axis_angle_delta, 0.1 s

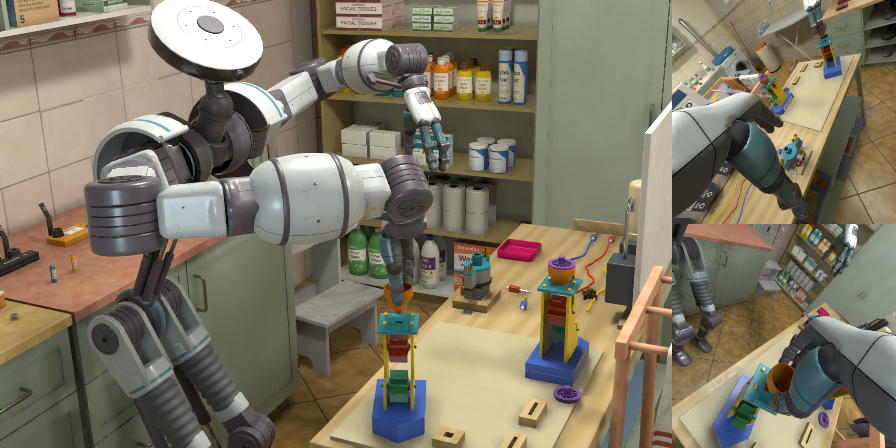R 619 -253 1123, 2 -1 -100, -27 96 -1, 46, tips 21 23 153, 30 90 155, 5 88 154. L 469 362 1194, 0 0 -100, -72 70 -1, 119, tips 22 14 152, 30 -130 154, 6 -130 154. Camera 1132 -1714 1784, -38 87 -33, 92 38 -4

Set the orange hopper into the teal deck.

right position: -0.2 0.1 -0.8; rotation: -0.09 -0.06 0.99 0.3; gripper: 3.1; thumb: 0.1 1.4 -0.2; index: 0.0 -1.0 -0.2; middle: 0.0 -0.4 -0.1
left position: 0.0 0.0 0.0
